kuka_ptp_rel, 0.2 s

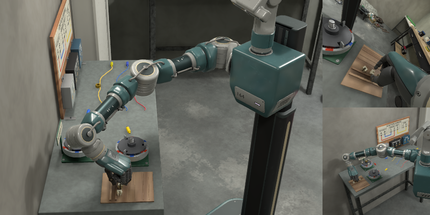R joints 91 12 -110 32 -39 99 61, 619 -75 34, -1 0 -100, -73 68 1, 11, tips 15 29 124, 16 65 126, 6 44 74, -10 40 66, -21 39 60. Torso joints 630. Base. Camera 1256 846 1063, -55 -62 -55, -75 66 1

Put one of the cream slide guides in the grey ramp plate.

PTP_REL {A1 -0.38, A2 -0.25, A3 -0.03, A4 -0.49, A5 -0.09, A6 -0.08, A7 -0.29}
GRIP(2.3)
SET_thumb({thumb_x 0.0, thumb_y 2.0, thumb_z 0.0})
SET_index({index_x 0.0, index_y -2.0, index_z 0.0})
